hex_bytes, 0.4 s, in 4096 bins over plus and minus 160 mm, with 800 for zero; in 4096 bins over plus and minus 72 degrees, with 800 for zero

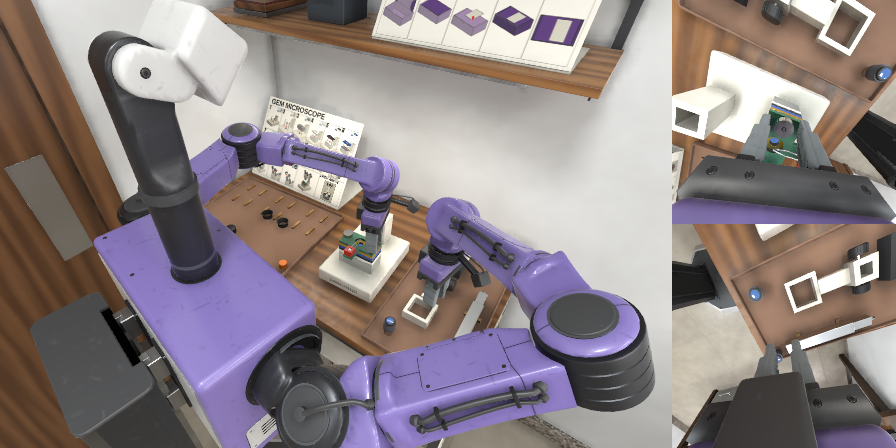R 209 640 525, 0 100 0, 72 0 70, 22. L 97 674 728, 1 100 0, -36 1 -93, 38. Base. Camera 812, 0 64 77, 100 0 0

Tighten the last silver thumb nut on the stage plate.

800800800800800800C348028017FC8088042F99F6800800800
